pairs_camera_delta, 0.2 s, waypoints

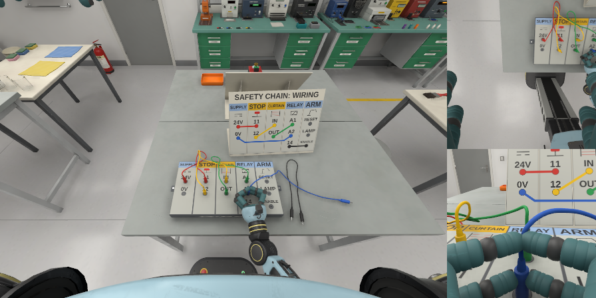R 96 145 645, -12 -79 60, 99 -9 8, 0, tips 19 -5 108, 19 7 109, -19 11 108, -19 -11 108. L -271 -238 252, 0 61 79, 100 0 0, 112, tips 19 66 131, 19 -66 131, -19 -66 131, -19 66 131. Base. Head 0 53. Camera 1525, 0 -61 -79

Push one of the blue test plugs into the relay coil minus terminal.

R: position x=+0 y=+1 z=+1 rotation rx=+0.0 ry=+0.0 rz=-0.1 thumb thumb_x=+0 thumb_y=-4 thumb_z=-2 index index_x=+0 index_y=-1 index_z=-4 middle middle_x=+0 middle_y=-2 middle_z=-3 ring ring_x=+0 ring_y=+1 ring_z=-3 | L: position x=+0 y=-1 z=+1 rotation rx=-0.1 ry=-0.1 rz=+0.1 | base forward=+0 left=+0 turn_left=+0.0
